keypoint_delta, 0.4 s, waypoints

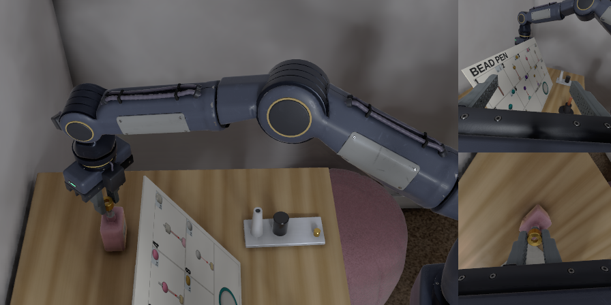R -210 925 678, -1 100 0, 62 0 79, 21. L 55 753 187, -37 13 92, 93 0 37, 110. Camera 1046, 0 76 65, 100 0 0

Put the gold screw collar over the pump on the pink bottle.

R502509499504500503499500496 L500500500500500500500500500
